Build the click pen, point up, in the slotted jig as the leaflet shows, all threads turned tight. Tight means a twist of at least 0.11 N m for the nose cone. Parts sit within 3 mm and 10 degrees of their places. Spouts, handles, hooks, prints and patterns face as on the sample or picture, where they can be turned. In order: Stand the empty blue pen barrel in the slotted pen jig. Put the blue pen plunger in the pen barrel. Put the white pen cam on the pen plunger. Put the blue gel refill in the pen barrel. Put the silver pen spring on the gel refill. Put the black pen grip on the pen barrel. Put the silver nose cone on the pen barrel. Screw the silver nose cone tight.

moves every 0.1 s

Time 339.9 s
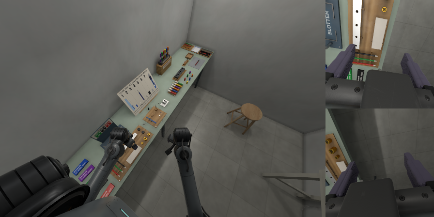C559 R520684290500600500584500446094e533652204 L442695294500600500584500446094e412647209

hold
B501499502
B503498506
B505496513
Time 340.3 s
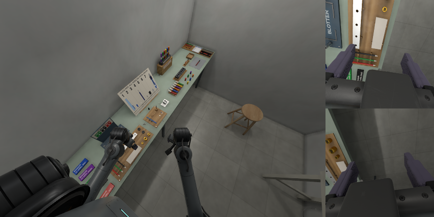C559 R520684290500600500584500446094e533652204 L442695294500600500584500446094e412647209

B507494520
B510493527
B513491533
B516489539
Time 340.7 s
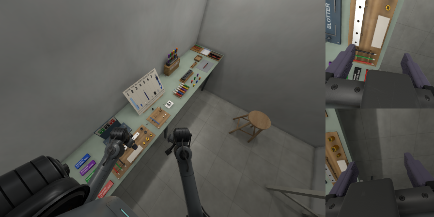C560 R523684289500600500585500448094e537652201 L445695291500600500585500448094e416647206

B518487544
B520486549
B522485555
B524483560
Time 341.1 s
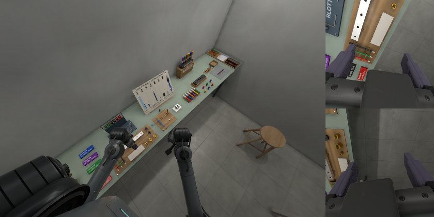C560 R526679291500600500586500449094e541648203 L448691292500600500586500449094e420642207

B526482564
B528481568
B530481573
B531480576
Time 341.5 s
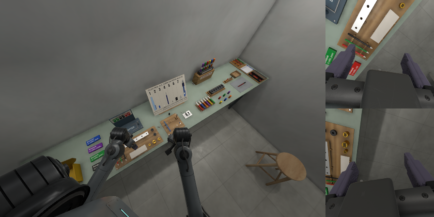C560 R521682291500600500585500448094e535651202 L443694292500600500585500448094e414645208

B532479578
B533478579
B533478581
B534478583
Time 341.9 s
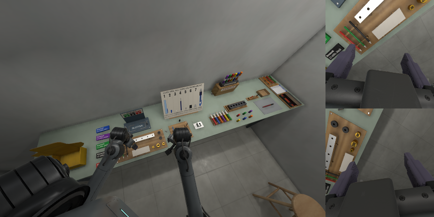C560 R520682289500600500585500448094e534650201 L442693291500600500585500448094e413645207

B534478584
B534478584
B534478584
B534478583
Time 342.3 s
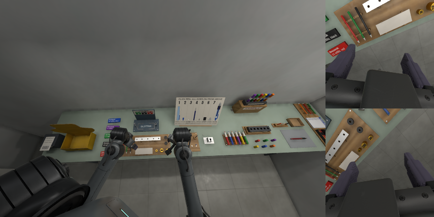C560 R523680287500600500585500448094e536648199 L445691289500600500585500448094e416643205

B534478581
B533478579
B531479577
B530480574
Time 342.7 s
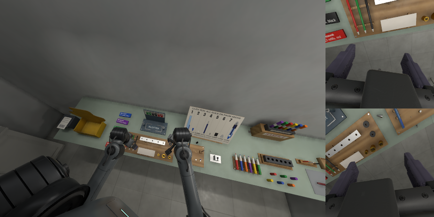C560 R521684288500600500586500448094e535652200 L443695289500600500586500448094e414647205

B529481570
B527482566
B525483563
B523484558
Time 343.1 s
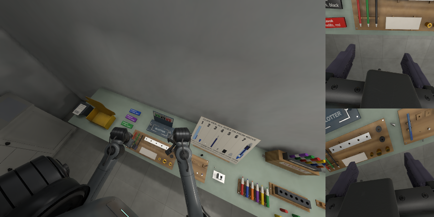C560 R522681289500600500585500447094e536649201 L444692292500600500585500447094e415644207

B521485553
B519487548
B517488542
B515490536
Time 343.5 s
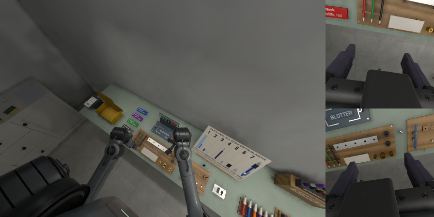C560 R523678285500600500585500447094e537647198 L445690288500600500585500447094e416641203

B512492529
B509493523
B506495517
B504497511
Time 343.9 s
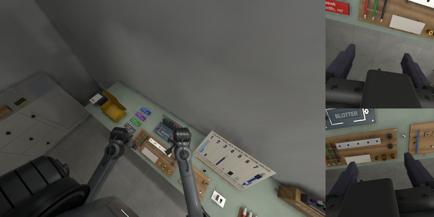C560 R523682286500600500584500446094e536650199 L445694290500600500584500446094e415645205

hold
hold
hold
hold
hold
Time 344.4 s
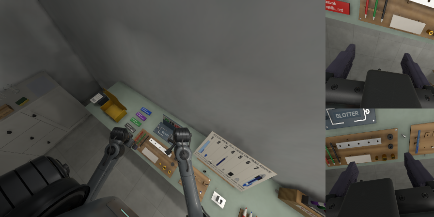C560 R523682286500600500584500446094e536650199 L445694290500600500584500446094e415645205

R500502500 L500502500
R500509500e500509500 L500509500e500509500
R500518500e500518500 L500518500e500518500
R500523499e500522500 L500523500e500522500
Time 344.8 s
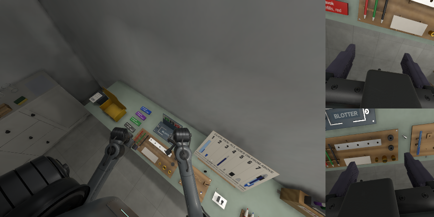C560 R521684285500600500584500445094e534650198 L444695289500600500584500445094e414645204

R500522500e500521500 L500522500e500521500
R500519500e500521500 L500519500e500521500
R500512500e500516501 L500512500e499516500
hold
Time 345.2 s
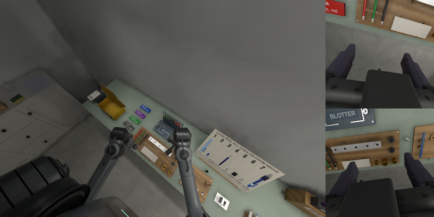C560 R521680290500600500584500446094e534648204 L443692294500600500584500446094e413643210

hold
hold
hold
hold
R505501494500504500500
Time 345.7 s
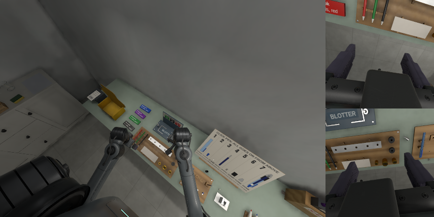C560 R521680290500600500584500446094e534648204 L443691294500600500584500446094e413643210

R510501487500508500500
R518502478500513500500
R523502471500517500500
R527503466500520500500
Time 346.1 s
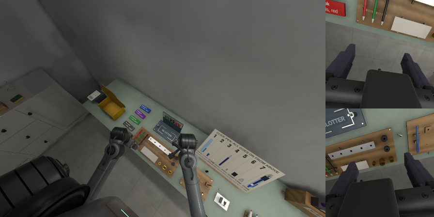C560 R528681281500600500572500431094e538651195 L443691295500600500584500446094e413643210

R528503464500522500500
R529503464499522500500
R529503464499522500500
R528503466500521500500
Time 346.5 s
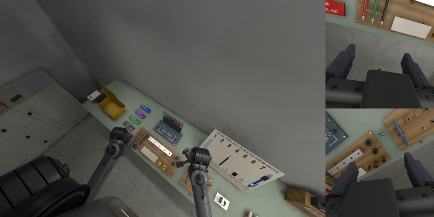C560 R541682266500600500546500411094e544652180 L443691295500600500584500446094e413643210

R525503469500519500500
R519502477500514500500
R513501485500509499500 L500500500
R507501492499505499500
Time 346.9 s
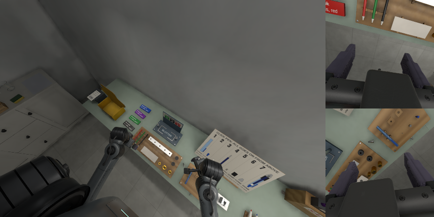C560 R549683255500600501525501403094e546651169 L443691294500600500584500446094e413643210

hold
hold
hold
R500509499499495501460
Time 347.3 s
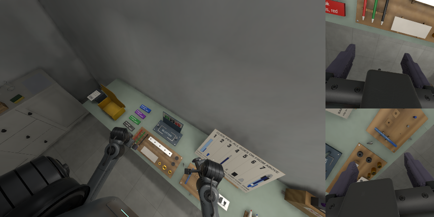C560 R550683254500600500523500403094e547651168 L443691294500600500584500446094e413643210

R500519498498490503460
R499532497496485505460
R500542496494480506500
R500548495494477507460
